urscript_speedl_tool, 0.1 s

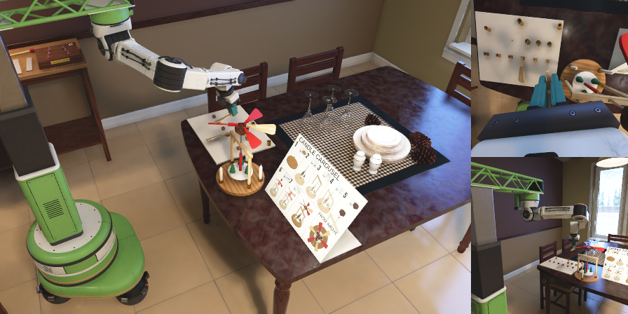R -11 1005 1480, 22 96 20, 68 0 -74, 11. Base. Camera 1264, 0 65 76, 100 0 0

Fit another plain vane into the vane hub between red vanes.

speedl(in_tool([-0.051, 0.120, -0.229, 0.15, -0.11, -0.54]), a=5)
rq_move(255)
set_base([0.000, 0.000, 0.00])
